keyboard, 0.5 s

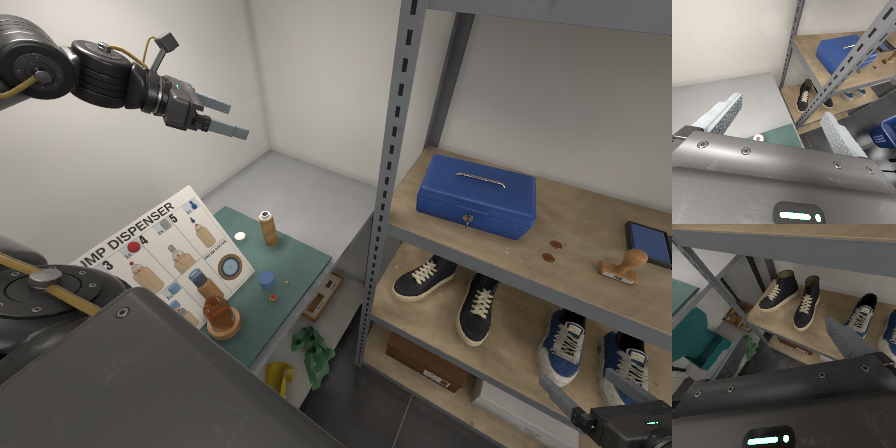R 419 547 157, -6 55 83, 100 -1 8, 110. L -210 277 562, 72 55 43, 50 2 -86, 110. Base. Head 33 46. Camera 738, 0 72 70, 100 0 0

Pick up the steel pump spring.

R> a102 f9 w43 i4 q9 j2
